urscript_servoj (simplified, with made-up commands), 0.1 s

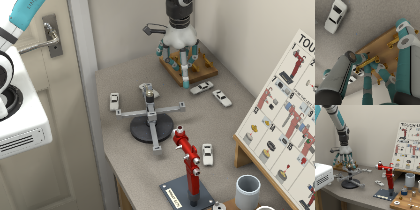R joints -17 46 91 0 43 16, 624 172 58, 0 0 -100, 100 2 0, 9, tips 0 -13 146, 90 -29 145, 7 10 146, -7 10 146, -97 -31 142. Torso joints 759. Base. Camera 68 -989 1030, 28 70 -66, 91 -41 -4
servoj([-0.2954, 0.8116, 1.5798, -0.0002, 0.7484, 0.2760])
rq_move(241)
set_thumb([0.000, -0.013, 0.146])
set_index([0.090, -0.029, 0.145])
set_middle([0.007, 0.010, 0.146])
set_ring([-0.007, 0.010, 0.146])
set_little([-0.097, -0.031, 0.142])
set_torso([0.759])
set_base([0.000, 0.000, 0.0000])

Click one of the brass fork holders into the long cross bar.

servoj([-0.2743, 0.7159, 1.6544, -0.0012, 0.7710, 0.1806])
rq_move(255)
set_thumb([0.000, 0.003, 0.137])
set_middle([0.001, -0.002, 0.139])
set_ring([-0.002, -0.002, 0.139])
set_little([-0.100, -0.032, 0.140])
